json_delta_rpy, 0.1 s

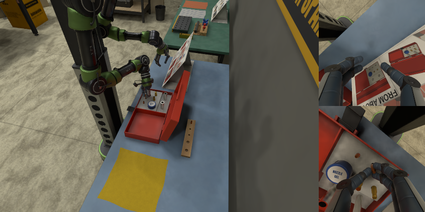R 243 -38 68, -5 -1 -100, -63 78 3, 0, tips 0 -8 146, 12 11 148, -12 6 146. L 285 286 118, 0 0 -100, 71 71 0, 40, tips 0 29 145, 12 -28 147, -12 -28 147. Base. Camera 523 -903 947, -15 66 -74, 98 21 0

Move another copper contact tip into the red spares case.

{"right": {"position": {"x": -0.5, "y": -0.3, "z": -1.3}, "rotation": {"roll": 1.1, "pitch": 0.1, "yaw": 0.0}}, "left": {"grip": 0.32}}
